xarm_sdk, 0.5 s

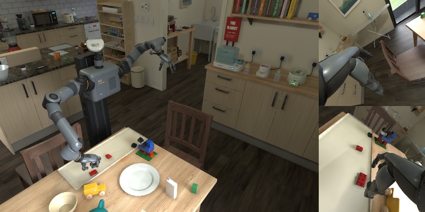R 514 -473 64, 0 1 -100, 35 94 1, 30, tips 18 15 108, 27 78 109, 6 44 75, -13 40 67. L 432 378 432, 1 0 -100, -97 -26 -1, 96, tips 17 13 122, 29 -106 123, 6 -107 125, -18 -107 121. Base. Camera 1450 -943 1106, -54 66 -52, 77 64 0
right.set_servo_cartesian([514.2, -473.1, 63.6, 179.3, -0.1, 159.6])
right.set_gripper_position(261)
right.move_thumb(17.6, 15.0, 107.8)
right.move_index(26.8, 78.1, 109.2)
right.move_middle(5.6, 43.8, 74.8)
right.move_ring(-13.1, 40.2, 66.6)
left.set_servo_cartesian([432.3, 378.1, 432.4, -179.4, 0.0, -75.2])
left.set_gripper_position(850)
left.move_thumb(16.9, 12.6, 122.0)
left.move_index(29.1, -106.0, 123.5)
left.move_middle(5.6, -106.9, 124.6)
left.move_ring(-18.0, -107.0, 121.0)
base.move(0.0, 0.0, 0.0)

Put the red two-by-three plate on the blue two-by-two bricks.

right.set_servo_cartesian([513.1, -472.3, 10.3, 179.6, -0.3, 159.2])
right.set_gripper_position(260)
right.move_thumb(17.6, 14.7, 107.7)
right.move_index(27.0, 77.8, 108.8)
right.move_middle(5.6, 43.8, 74.1)
right.move_ring(-13.1, 40.2, 66.7)
left.set_servo_cartesian([432.3, 378.0, 432.4, -179.4, 0.0, -75.2])
